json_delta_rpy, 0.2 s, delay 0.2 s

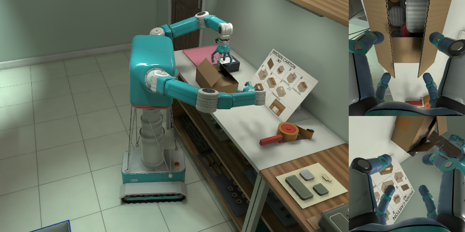R 516 -229 188, -2 89 -45, 23 44 87, 66, tips 0 -39 124, 40 0 123, 0 40 124, -40 0 123. L 440 69 213, 0 0 -100, 50 86 0, 90, tips 0 51 123, 52 0 123, 0 -52 123, -52 0 123. Base. Camera 20 -1609 1112, 6 79 -61, 100 -6 2

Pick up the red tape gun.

{"right": {"position": {"x": 27.0, "y": -45.5, "z": -17.6}, "rotation": {"roll": -11.0, "pitch": -3.0, "yaw": -4.9}}}
